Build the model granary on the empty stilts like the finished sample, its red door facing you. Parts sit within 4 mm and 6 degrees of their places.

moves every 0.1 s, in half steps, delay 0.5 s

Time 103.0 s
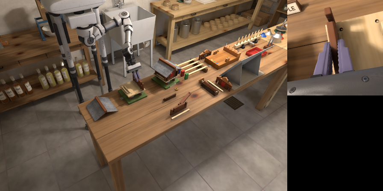C543 R492733534537575445416501445022e461659651

R498456496500502500500e489452492
R485452470500512500500
R469462437500522500500e520482463
R459480418500530500500e537516453
R456496412500536500500e541518444
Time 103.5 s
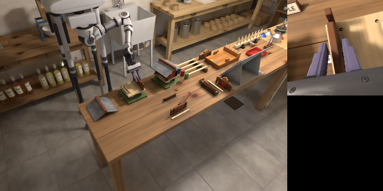C543 R492733534537575445416501445032e461658651

R456504417500538500500e537506439
R457506423500538500500e531498436
R460506428500538500500
R462506432500538500500
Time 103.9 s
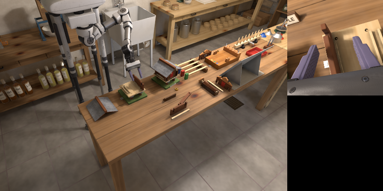C543 R488724526531575441411501455060e464653645

R463508436500538500500
R464508437500538500500
R465506439500538500500
R463506440500538500500
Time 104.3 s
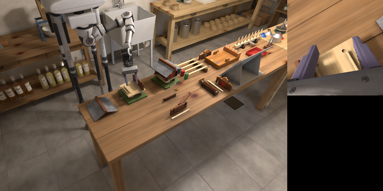C543 R479725509513575435402501481060e471653631

R463508440500538500500
R465508439500538500500
R466508441500538500500
R466506441500538500500
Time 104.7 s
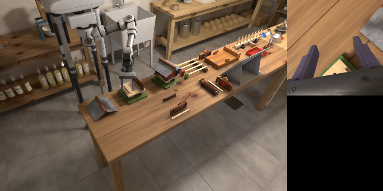C543 R471726495495575434400501508060e476659619

R463508440500538500500
R462508436500538500500
R463508434500536500500
R462508432499536498500
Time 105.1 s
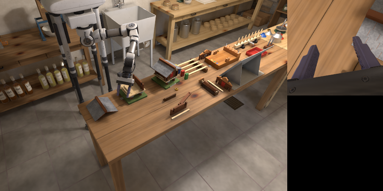C543 R463728482477575438407500535060e480671606

R460508428499536498500
R459508427500536500500
R463508431500530500500
R468508440500522500500
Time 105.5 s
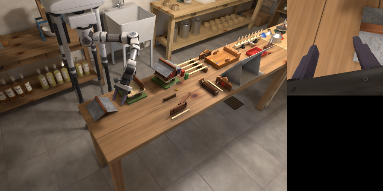C543 R455729469460575448420500560060e480680588

R475506454499514498500
R483504466499510498500
R491502482
hold
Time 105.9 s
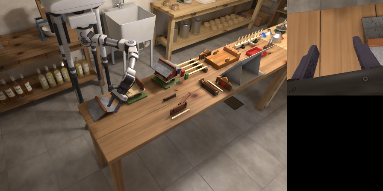C543 R447731454448575460439500579060e474685566

hold
hold
hold
B500502500
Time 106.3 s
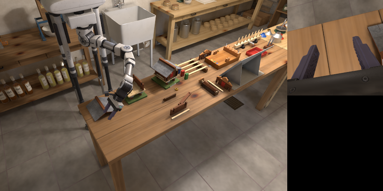C543 R442732445444575465447500585060e469685556

B501505500
B503509500
B504513500
R502500499 B504516500
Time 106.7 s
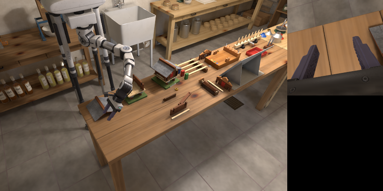C543 R442733445444575465447500585060e469685556

B505519500
B506522500
B507526500
B508529500
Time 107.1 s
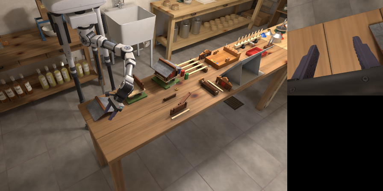C543 R445733446445576465447500585060e472685557

B509532501
B509534501
B510536500
B511538500
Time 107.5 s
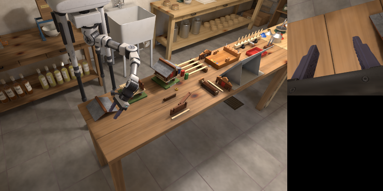C543 R454732449445576465447500585060e481685560

B511541500
B511542500
B512544500
B513545500
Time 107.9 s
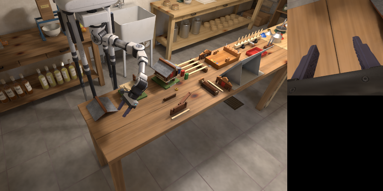C543 R469732454445575465447500585060e496685564

B513546500
B512546501
B512546501
B513546500
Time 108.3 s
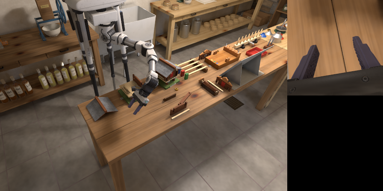C543 R486732459445575465447500585060e513685570

B513546500
B512545500
B512544500
B512543500
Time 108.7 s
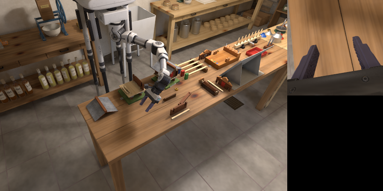C543 R506732465445575465447500585060e532685576

B512542501
B511540501
B510538500
B510536500
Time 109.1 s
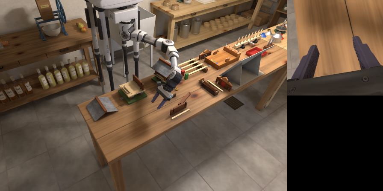C543 R525732471445575465447500585060e551685582

B509534500
B508531500
B508528500
B507525500
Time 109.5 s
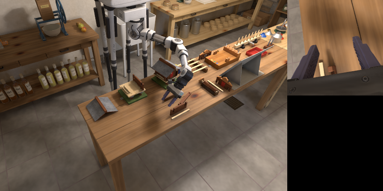C543 R544732477445575465447500585060e568685587

B506521500
B505518500
B504515500
B503512500
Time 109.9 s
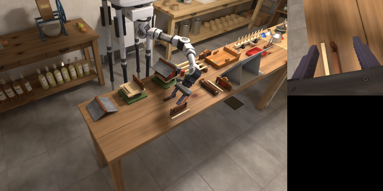C543 R555732481445575465447500585060e582685591

B502508500
hold
hold
hold
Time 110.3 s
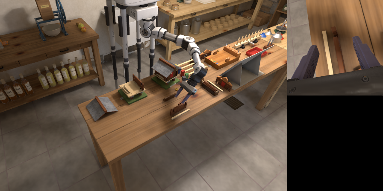C543 R563732483445575465447500585060e590685594

R495516498500500500468
R491534496500498500500
R488552495
R489556496500498500500
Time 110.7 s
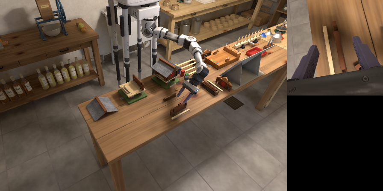C543 R565732484445575465447500585060e592685594

R494556496
R497552499
R500540500
R500528500
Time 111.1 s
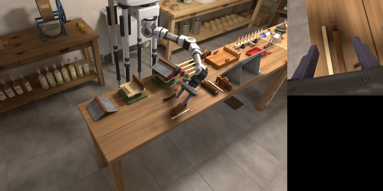C543 R564739483445576465446500584053e591689594

R500514500
R500506500
hold
R500500500500500500472
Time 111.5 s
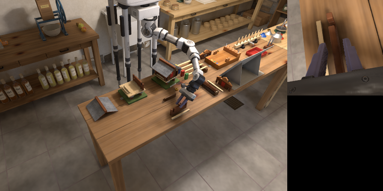C543 R563749483445575464445500584028e590694593

hold
hold
hold
hold
hold
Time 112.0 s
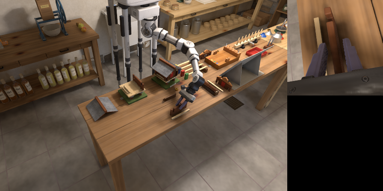C543 R563751483445575464445500584028e589695593

hold
hold
R498478501500498500500
R492456502500494500500
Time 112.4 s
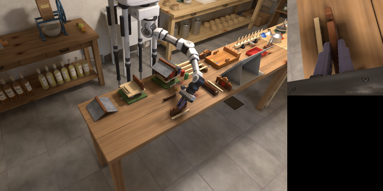C543 R563751483445575464445500584011e589695593

R474436506500488500500
R453430512500480500500
R432432516500472500500
R420440520500468500500
R415448522500466500500
R416454524499464503500
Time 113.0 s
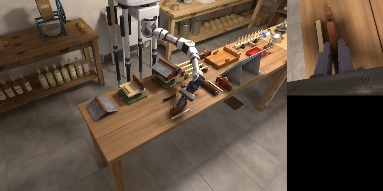C543 R561745483446576462443500582011e592691595

R420460524499462503500
R424464522501462502500
R424468522501462502500e464396478
R426470521501462502500e471446474
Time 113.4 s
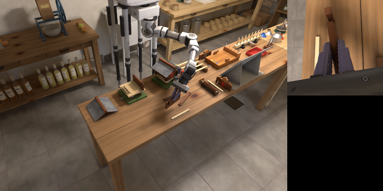C543 R547732486456576452427501569011e595675601

R429468520501462502500e481486471
R433468518501462502500e483512462
R433466518500460500500e473504451
R432466520498460501500
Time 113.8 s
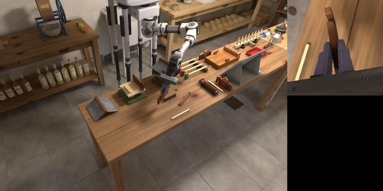C543 R530723491470576442412501547011e591652600

R430466521498462501500e452484439
R430468521501462502500e447504430
R428470522501462502500e436502425
R426472526500462500500e423486426
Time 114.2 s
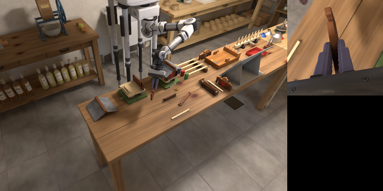C543 R516717496486576436402500521011e586651592

R419478531500462500500e412496421
R415488536500462500500e404516418
R415512540500464500500e393516424
R421532544500464500500e388504437
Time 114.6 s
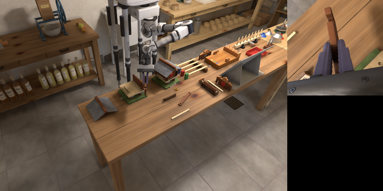C543 R501710500504575434400500493011e575650578

R435554544500468500500e401512449
R453568539500474500500
R470572530500484500500
R483564524500492500500
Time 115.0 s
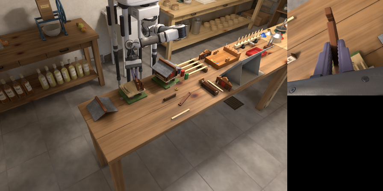C543 R484706507522575438406500466011e555651562

R489550519e473510491
R491536513e479486497
R495518507501500502500e489484501
R499506503
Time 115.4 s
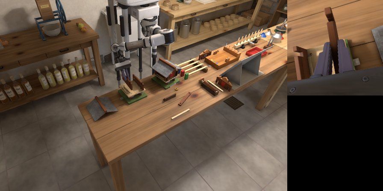C543 R471720516535575444416500446011e538656553

hold
hold
hold
hold
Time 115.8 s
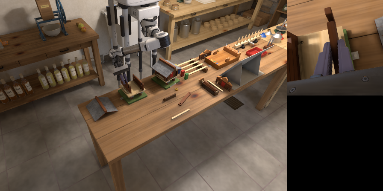C543 R469728519536575445416500445011e533656552

R500506500
R500512500498500501500
R500512500
R500510500
R500512500
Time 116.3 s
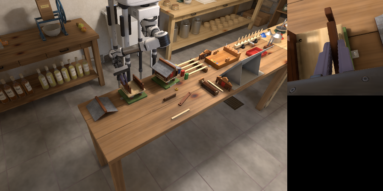C543 R469728519536575445416500445011e534656552

R500514500
R500512500
R500508500
hold
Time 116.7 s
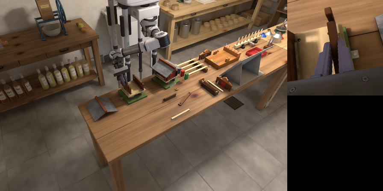C543 R469730519535575444416499445011e534657552

hold
R500500500499500498514
hold
hold
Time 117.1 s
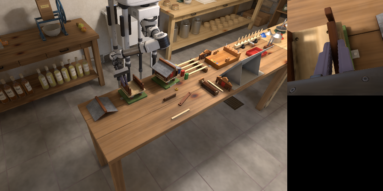C543 R469733519535575444416499445011e533659551

hold
hold
hold
hold
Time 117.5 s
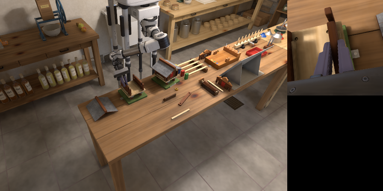C543 R469733519536575444416499445011e533659551

hold
R500478500500500500508
R504456500
R531446505
R564452508
R592466510500498500500
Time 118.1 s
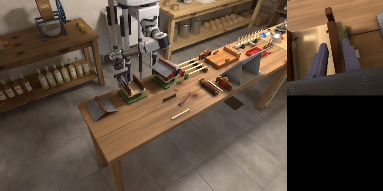C543 R469733519536575444416499445025e533659551

R605480508
R609490508499498498500
R611492507
R611494507e598500572
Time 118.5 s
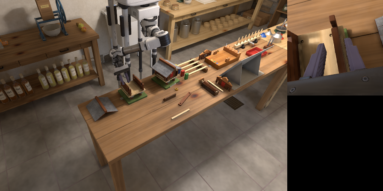C543 R473724520536575444416499445033e540652555

R611494507e602520579
R611496507499498498500
R611496507
R611494507
